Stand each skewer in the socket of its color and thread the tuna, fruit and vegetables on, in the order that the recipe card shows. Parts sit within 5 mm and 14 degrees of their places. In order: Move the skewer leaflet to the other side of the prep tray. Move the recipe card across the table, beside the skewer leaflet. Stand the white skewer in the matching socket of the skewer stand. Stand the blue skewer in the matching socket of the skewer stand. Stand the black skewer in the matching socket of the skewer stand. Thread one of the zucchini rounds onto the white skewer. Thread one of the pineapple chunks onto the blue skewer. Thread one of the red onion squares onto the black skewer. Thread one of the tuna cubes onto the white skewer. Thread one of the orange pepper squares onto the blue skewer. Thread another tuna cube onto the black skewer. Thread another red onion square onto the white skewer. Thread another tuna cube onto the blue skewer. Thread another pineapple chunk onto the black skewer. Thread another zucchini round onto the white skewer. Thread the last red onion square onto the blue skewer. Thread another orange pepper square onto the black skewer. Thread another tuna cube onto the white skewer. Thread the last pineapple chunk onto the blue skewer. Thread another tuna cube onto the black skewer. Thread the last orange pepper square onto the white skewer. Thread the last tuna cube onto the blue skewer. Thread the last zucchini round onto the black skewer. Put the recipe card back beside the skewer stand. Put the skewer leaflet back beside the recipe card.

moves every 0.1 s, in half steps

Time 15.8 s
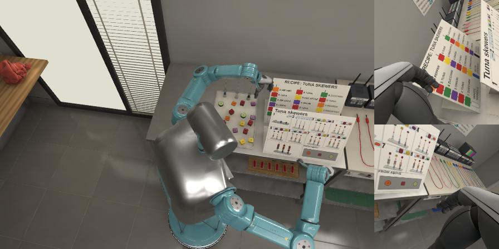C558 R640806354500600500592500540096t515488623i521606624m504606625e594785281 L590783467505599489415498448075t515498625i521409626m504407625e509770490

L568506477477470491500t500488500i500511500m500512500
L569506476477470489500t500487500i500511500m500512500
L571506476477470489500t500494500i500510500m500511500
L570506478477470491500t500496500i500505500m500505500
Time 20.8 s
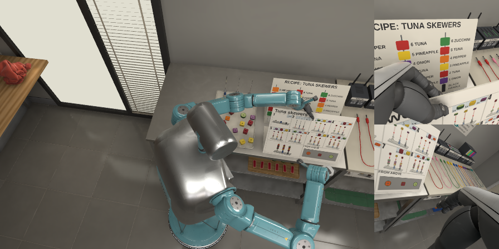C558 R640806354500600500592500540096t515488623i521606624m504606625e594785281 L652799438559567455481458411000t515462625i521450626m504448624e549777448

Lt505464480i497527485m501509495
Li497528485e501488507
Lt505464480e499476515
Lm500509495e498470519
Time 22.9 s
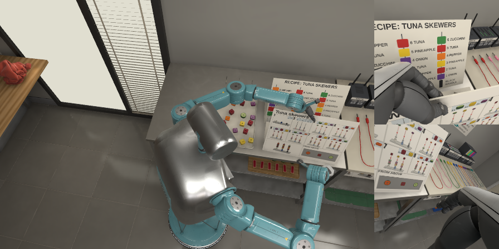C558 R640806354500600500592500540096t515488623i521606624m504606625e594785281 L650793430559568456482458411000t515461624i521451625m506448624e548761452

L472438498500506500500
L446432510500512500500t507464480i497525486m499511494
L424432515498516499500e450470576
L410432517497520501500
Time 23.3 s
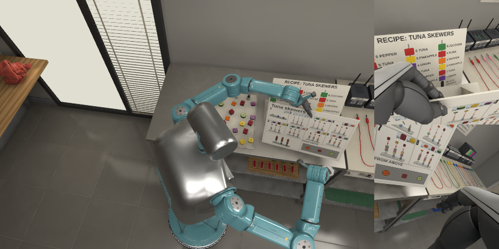C558 R640806354500600500592500540096t515488623i521606624m504606625e594785281 L640780431556567452475458413000t514461624i521452625m505447624e542756462

L408434516499520502500
L408434516499520502500
L408434516499522502500
L408432516500522500500
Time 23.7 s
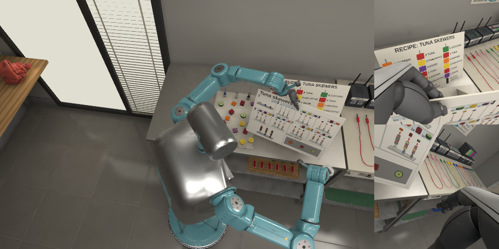C558 R640806354500600500592500540096t515488623i521606624m504606625e594785281 L620767434549567444463458417000t514461624i521451625m505448624e530751476

L408434516500520500500
L408440520499518502500e438480541
L408448525499516502500e434480537
L405460532499512502500
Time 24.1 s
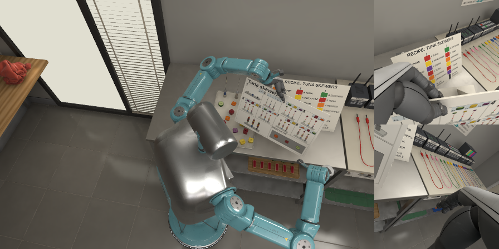C558 R640806354500600500592500540096t515488623i521606624m504606625e594785281 L601754438542568439453459422000t514461624i521451625m505448624e517747484

L402470537497510501500
L401480544t509464480m500512493
L400490547499504502500
L398496551
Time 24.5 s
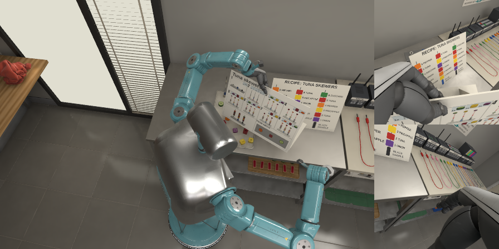C558 R640806355500600500592500540096t515488623i521606624m504606625e594785281 L583750445539567437450458424000t514461624i521451625m505448624e499749492

L399498554
L399500554
L399500554
L399498554
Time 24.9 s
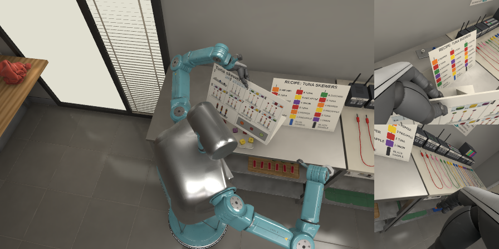C558 R640806355500600500592500540096t515488623i521606624m504606625e594785281 L561750456538568437450458424000t514461624i521451625m505448624e477753495

L399498554
L399500554
L399500554
L399498554
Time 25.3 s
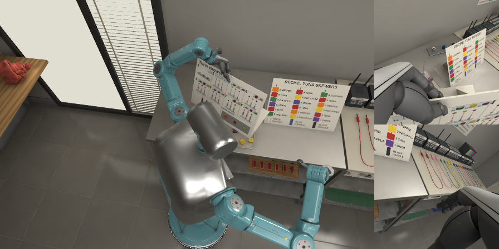C558 R640806355500600500592500540096t515488623i521606624m504606625e594785281 L540750467538567437450458425000t514461624i521451625m505448624e453757491

L399498554e413518460
L401502554e422522458
L403506554500498500500e435526460
L409516556500494500500
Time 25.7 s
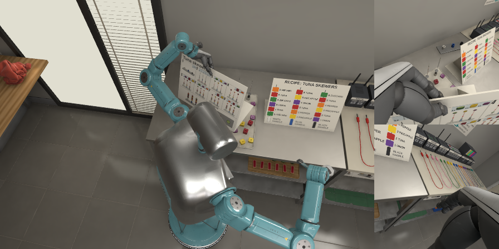C558 R640806355500600500592500540096t515488623i521606624m504606625e594785281 L517751480539567437450458424000t514461624i521451625m506448624e436762482

L414526559499492502500t510463480i497524487
L421538560499488502500
L426548562499486502500
L430556564502484501500e463528458
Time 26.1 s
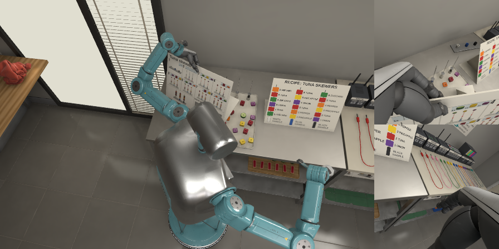C558 R640806355500600500592500540096t515488623i521606624m504606625e594785281 L500758493544567440456457421000t515461624i521451625m506448624e425766471

L433560566502482501500
L435564566500480500500
L435564566500480500500
L436564565502480501500
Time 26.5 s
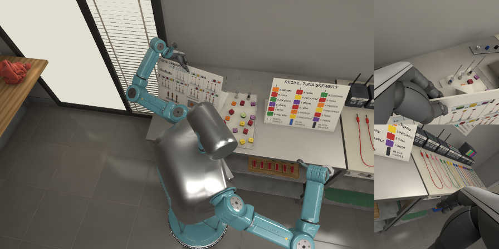C558 R640806355500600500592500540096t515488623i521606624m504606625e594785281 L486772507552567446467458416000t515461624i521451625m506448624e419772463

L436564565501480503500
L436564565499480502500e495518487
L440562560500482500500e498520490
L461558539502488501500e498520490
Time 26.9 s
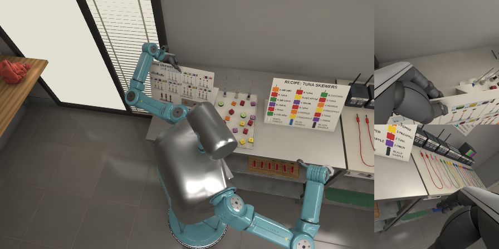C558 R640806355500600500592500540096t515488623i521606624m504606625e594785281 L473786521558567454479457412000t515461624i521451625m506448624e417775460

L482552518
L497540512
L502530514500498500500
L504524520
